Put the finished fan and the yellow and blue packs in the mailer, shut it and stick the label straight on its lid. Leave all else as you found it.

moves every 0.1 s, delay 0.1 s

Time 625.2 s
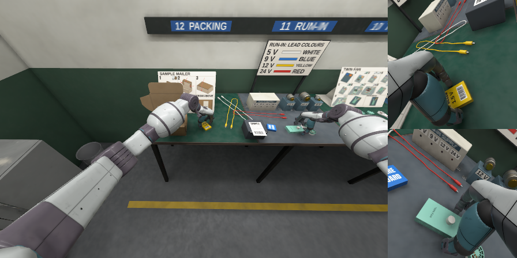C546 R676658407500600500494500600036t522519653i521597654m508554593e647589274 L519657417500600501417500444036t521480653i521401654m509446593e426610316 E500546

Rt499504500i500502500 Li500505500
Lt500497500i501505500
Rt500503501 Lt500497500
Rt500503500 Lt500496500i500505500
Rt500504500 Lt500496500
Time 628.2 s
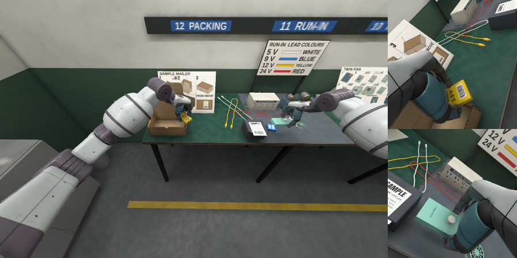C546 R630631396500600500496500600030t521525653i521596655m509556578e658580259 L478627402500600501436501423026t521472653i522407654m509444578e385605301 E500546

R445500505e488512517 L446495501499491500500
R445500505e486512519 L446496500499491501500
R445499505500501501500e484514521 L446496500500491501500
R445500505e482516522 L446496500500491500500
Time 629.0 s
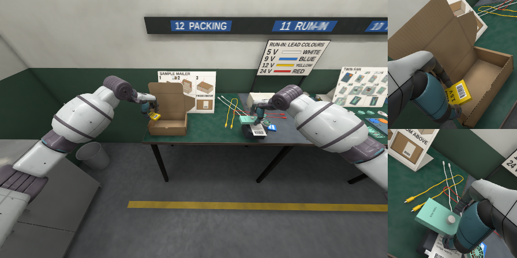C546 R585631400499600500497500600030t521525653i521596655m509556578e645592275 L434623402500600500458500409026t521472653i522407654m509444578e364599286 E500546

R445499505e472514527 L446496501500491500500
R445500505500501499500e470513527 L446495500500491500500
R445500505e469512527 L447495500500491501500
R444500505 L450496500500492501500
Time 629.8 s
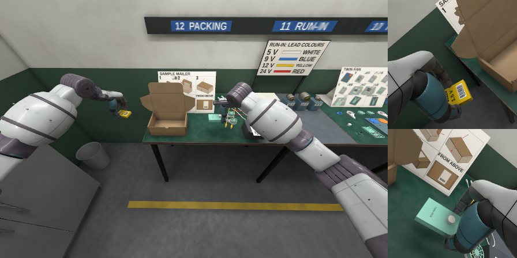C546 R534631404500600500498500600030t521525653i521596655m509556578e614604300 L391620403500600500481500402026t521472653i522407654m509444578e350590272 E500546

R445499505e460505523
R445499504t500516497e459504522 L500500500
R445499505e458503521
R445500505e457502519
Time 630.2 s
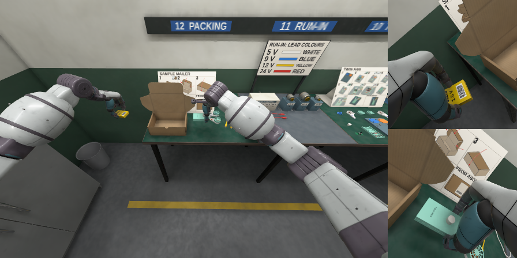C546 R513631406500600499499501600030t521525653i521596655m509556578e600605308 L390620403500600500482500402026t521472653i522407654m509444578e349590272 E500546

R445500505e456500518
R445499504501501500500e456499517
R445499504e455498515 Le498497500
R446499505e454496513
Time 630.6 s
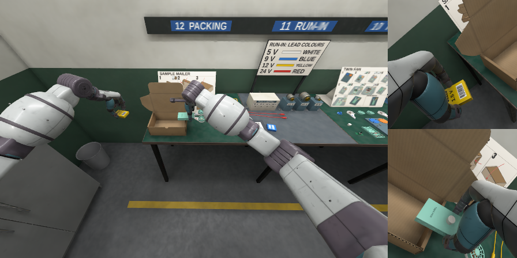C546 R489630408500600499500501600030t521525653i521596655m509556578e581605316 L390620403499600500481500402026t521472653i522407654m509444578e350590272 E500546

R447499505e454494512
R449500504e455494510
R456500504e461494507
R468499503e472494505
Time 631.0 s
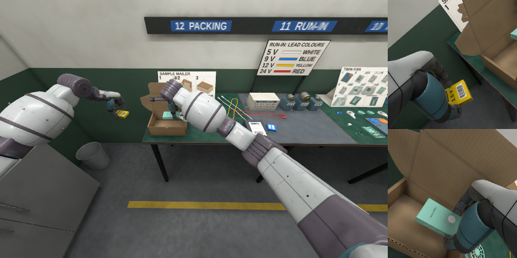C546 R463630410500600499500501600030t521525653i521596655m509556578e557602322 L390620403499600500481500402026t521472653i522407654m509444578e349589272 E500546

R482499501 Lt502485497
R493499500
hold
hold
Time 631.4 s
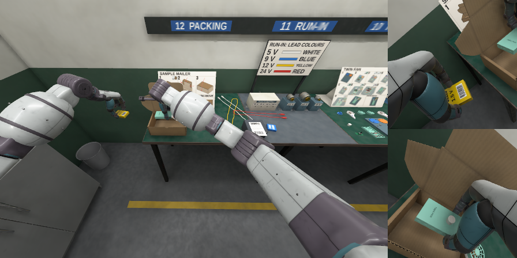C546 R456630411500600500500500600030t521525653i521596655m509556578e552601323 L390620403500600500481500402026t521472653i522407654m509444578e349589272 E500546

R500500500500501500500
R500500500
hold
R499504500
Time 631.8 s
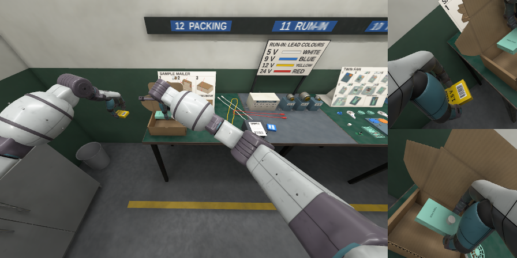C546 R456630411500600500501500600030t521525653i521596655m509556578e552601323 L390620403500600500481500402026t522472653i522407654m509444578e349589272 E500546

R495511501
R493520502
R494527501
R497532500
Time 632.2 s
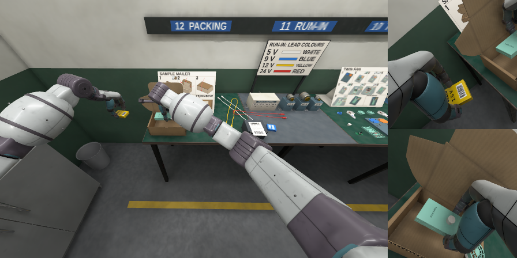C546 R454636412500600500501500600030t521525653i521596655m509556578e549604321 L390620403500600500481500402026t522472653i522407654m509444578e349589272 E500546

R500532500e500511493
R501529500e501509495
R501526500e501508494
R500521500
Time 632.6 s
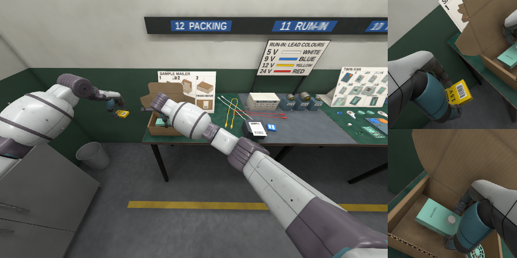C546 R454648412500600500501500600030t521525653i521596655m509556578e549607319 L390620403500600500481500402026t522472653i522407654m509444578e349589272 E500546

R500514500
R500510499
hold
hold
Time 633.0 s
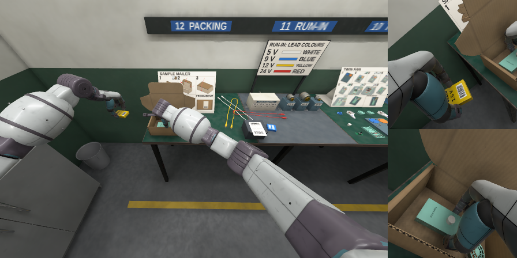C546 R454656412500600500501500600030t521525653i521596655m509556578e549610317 L390620403500600500481500402026t522472653i522407654m509444578e349589272 E500546

hold
hold
R500500500t501508499i501491499
Rt500501500i500499500
Rt500499500i500501500
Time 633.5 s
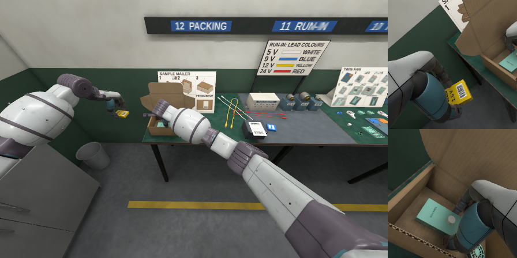C546 R454656412500600500501500600031t521525653i521596655m509556578e549610317 L390620403500600500481500402026t522472653i522407654m509444578e349589272 E500546

hold
Rt500499500i500501500
Ri500501500
Rt500495500i500505500m500500501
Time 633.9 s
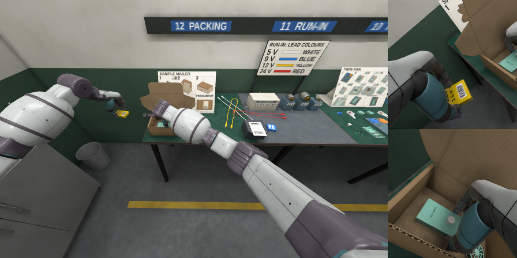C546 R454656412500600500501500600034t520523653i521599655m509556578e549610317 L390620403500600500481500402026t522472653i522407654m509444578e349589272 E500546

Rt500489500i500508500m500499506
Rt501487500i500510500m500500507
Rt501490500m500500507
Ri500502500m500500507
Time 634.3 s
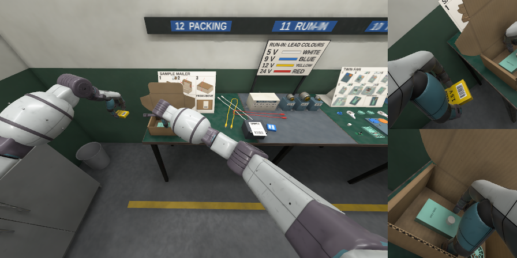C546 R454656412500600500501500600051t521511653i521609655m509555585e549610317 L390620403500600500481500402026t522472653i522407654m509444578e349589272 E500546

Ri500499500m500499506
Rm500499505
hold
R500496500
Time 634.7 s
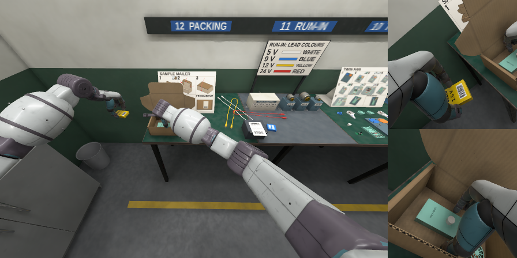C546 R454656412500600500501500600052t521509653i521608655m509554592e549610317 L390620403500600500481500402026t522472653i522407654m509444578e349589272 E500546

R500487500
R500474500
R500463500e503486509
R502454500e505483511 L505500500500499500500
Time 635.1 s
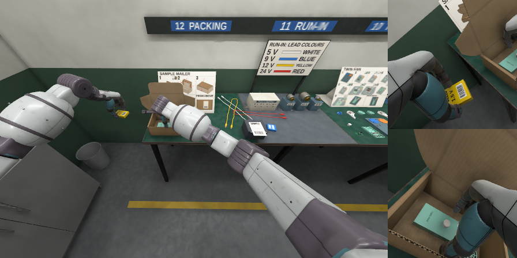C546 R454648412500600500501500600052t521509653i521608655m509554592e549608318 L390620403500600500481500402026t522472653i522407654m509444578e349589272 E500546

R507451499e508483511 L515502502
R520461497499501500500e518489507 L527505503500498500500
R538478495499502500500e532498500 L539505504500497500500
R551491493499502500500e543505494 L548506505500497500500
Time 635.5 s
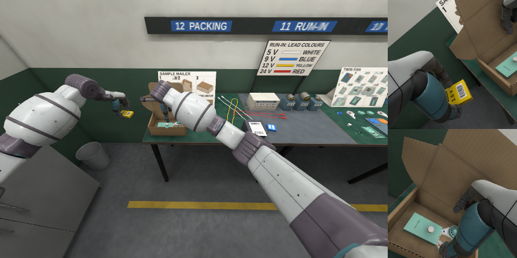C546 R460630411500600500502500600052t521509653i521608655m509554592e554602323 L398621404500600500484500401026t522472653i522407654m509444578e352591274 E500546

R555496492499502500500e546507490 L553506506500497500500
R555496492499502500500e545506489 L553507506500497501500
R554496492499502500500e545504487 L551508506500497501500
R554497492499502500500e544503486 L552508505500497500500
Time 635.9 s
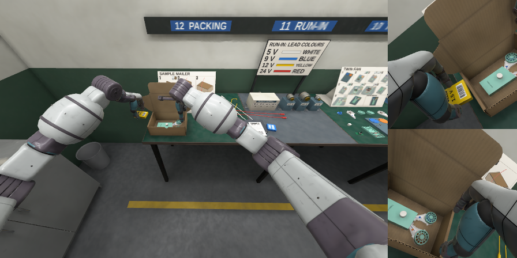C546 R483627407499600500505500600052t521509653i521608655m509554592e573604319 L420624406500600500489500401026t522472653i522407654m509444578e360597282 E500546

R554497492499502499500e543501485 L552507506500497500500
R554497492499502499500e542500484 L553508505500497500500
R554495493500502500500e541498482 L552507506500496500500
R554496492499503500500e541498481 L551507506500496501500
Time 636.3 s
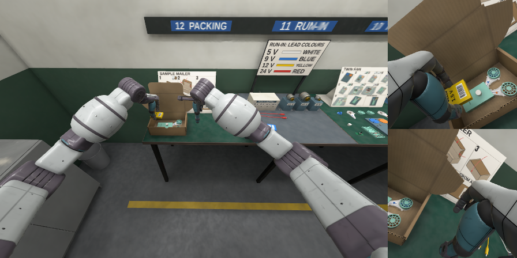C546 R507626404500600500508500600052t521509653i521608655m509554592e592605312 L443627409500600500494500400026t522472653i522407654m509444578e373603292 E500546

R554495492e540496480 L548507505501497501500
R553498492499502500500e539496479 L541507503501498500500
R553496494500502500500e538494478 L530503503500498500500
R554498495500502500500e536493477 L517502502
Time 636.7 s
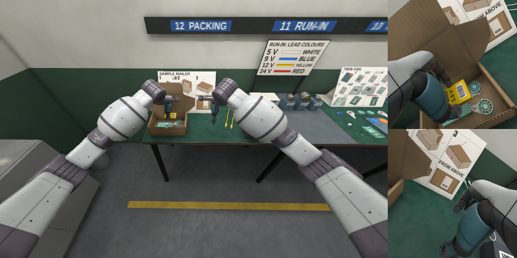C546 R530624401500600500511500599052t521509653i521608655m509554592e610604303 L462630411500600500498500400026t522472653i522407654m509444578e387608300 E500546

R554500498499503500500e534492477
R554502500e531492478 L501501500
R553504502500502500500e529492478
R554505505500502500500e526491478
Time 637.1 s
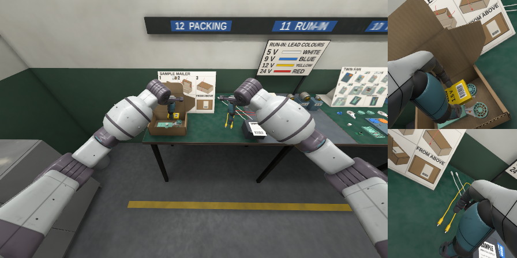C546 R554625400500600500514500599052t521509653i521608655m509554592e625601293 L465631411500600500499500400026t522472653i522407654m509444578e391608302 E500546

R554506506500502500500e524491480
R554507507500503500500e522491481
R553509506e520492482
R553505507501502500500e518490483
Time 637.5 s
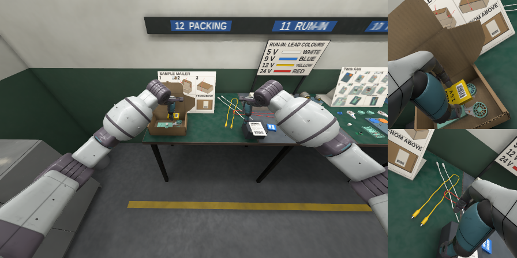C546 R580628403500600500518500598052t521509653i521608655m509554592e638596282 L465630411500600500499500400026t522472653i522407654m509444578e391608302 E500546

R553508506500503500500e516491484
R553508507500503500500e515491485
R554507507
R553507507501502499500
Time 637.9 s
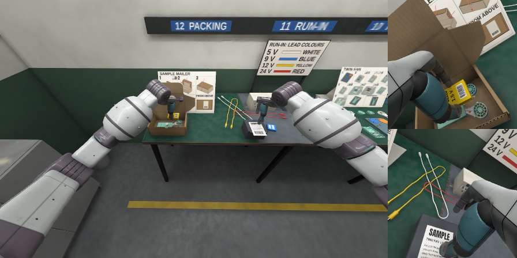C546 R600631406499600499521501598052t521509653i521608655m509554592e643593277 L465631411500600500499500400026t522472653i522407654m509444578e391608302 E500546

R554507506501503499500
R552507506
R550507506500502500500
R542506505500502500500
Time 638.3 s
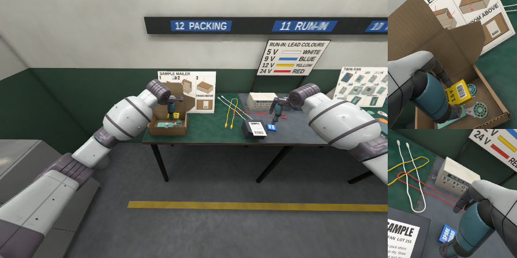C546 R623634409500600500524501597052t521509653i521608655m509554592e647590272 L465630411500600500499500400026t522472653i522407654m509444578e391608302 E500546

R531504504501502500500e504494497
R518502503
R507500501
hold
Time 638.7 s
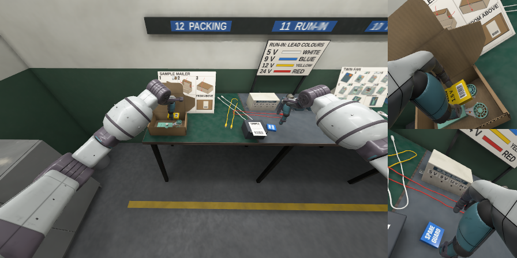C546 R635636411499600500526500597052t521509653i521608655m509554592e649588272 L465631411500600500499500400026t522472653i522407654m509444578e391608302 E500546

R500500500
hold
R499505499 L499504502
R496514499 L497511506
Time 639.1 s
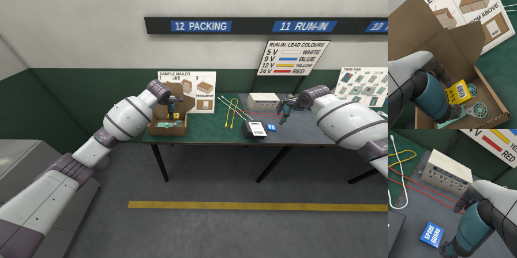C546 R635637411500600500526500597052t521509653i521608655m509554592e649588271 L465631412500600500499500400026t522472653i522407654m509444578e391608302 E500546

R493525500 L497521507t500485497
R491534501 L498529506
R492537501 L499532503
R496534500 L499529501501500500500
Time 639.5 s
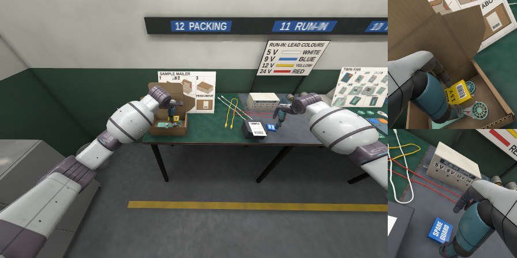C546 R632648411499600500526500597052t521509653i521608655m509554592e647592271 L464641414500600499499499400026t521472653i522407654m509444578e392611301 E500546

R500524500 L499522500
R500518499 L499516499
R500511499 L500511499
R500505499
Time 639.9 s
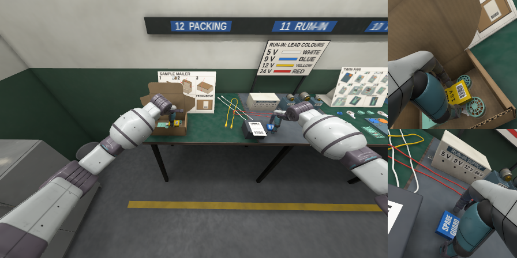C546 R631658411499600500526500597052t521508653i521608655m509554592e644597271 L464650414500600500499500400026t521472653i522407654m509444578e393615298 E500546

hold
hold
Rt500499500
Rt500504500i500497500
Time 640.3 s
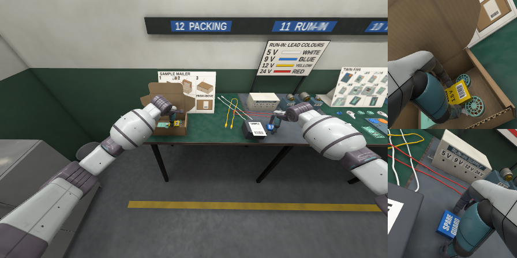C546 R631658411499600500526500597052t521509653i521608655m509554592e644597271 L464651414500600500499500400026t521472653i522407654m509444578e393615298 E500546

Rt500505500i500495500
hold
Rt500505500i500495500
Rt500505500i500495500
Rt500505500
Rt500505500i500495500
Ri501495500
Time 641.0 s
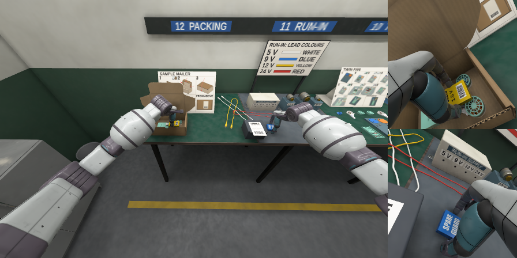C546 R631658411499600500526500597043t521514653i521601655m509554592e644597271 L464651414500600500499500400026t521472653i522407654m509444578e393615298 E500546

Rt501505500i501495500
Ri501495500
Rt500505500i500495500
Ri500495500
Rt500504500i500495500
Rt500504500i501495500
Rt500504500i501495500
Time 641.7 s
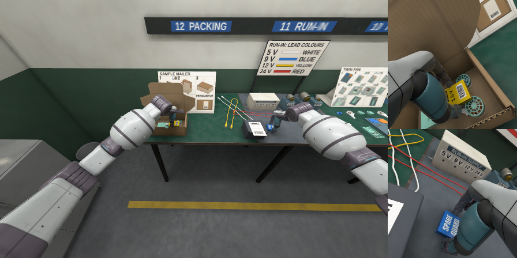C546 R631658411499600500526500597036t521518653i521595655m509554592e644597271 L464651414500600500499500400026t521472653i522407654m509444578e393615298 E500546

R500503500t500504500i501495500
Rt500505500i500495500
Ri500495500
Rt500503500i500497500
Rt501509499i501491499m500500498
Rt501515498i502485497m500499496
Rt501517498i502483497
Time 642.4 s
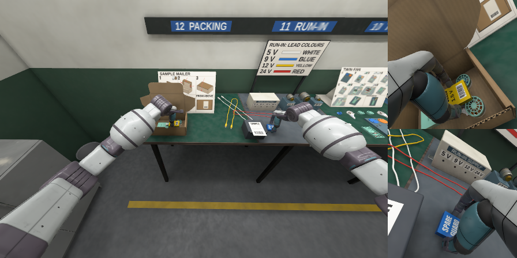C546 R631658411500600501526500597032t521520653i522593655m509554592e644597271 L464651414500600500499500400026t521472653i522407654m509444578e393615298 E500546

Rt501518497i502482496m500500496
Ri502483497m500500496 Lt502485497
Rm500500496
Rm500500496
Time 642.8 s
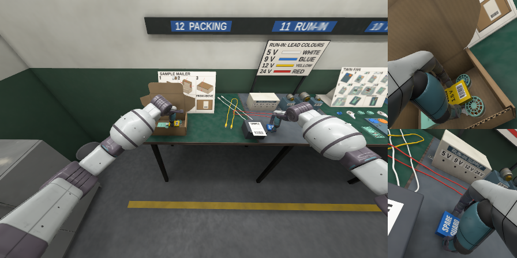C546 R631658411499600500526500597030t521522653i522591654m509554586e644597271 L464650414500600500499500400026t521472653i522407654m509444578e393615298 E500546

hold
R501498500m500500496 Lt501492499i501508499
R501488500 Lt499500500i500501500
R499473500e507487501 Lt500501500i500499500
